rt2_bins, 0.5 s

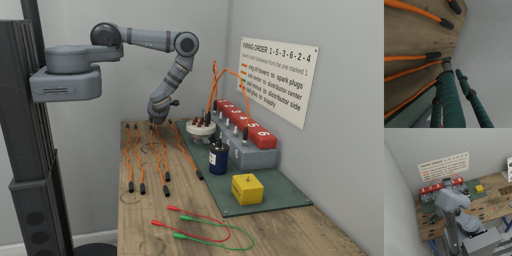R 405 281 56, 8 81 -57, -83 38 42, 43. Base. Camera 174 -991 515, 29 88 -37, 95 -31 3

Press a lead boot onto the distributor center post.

0 130 162 110 128 126 125 189 128 128 128
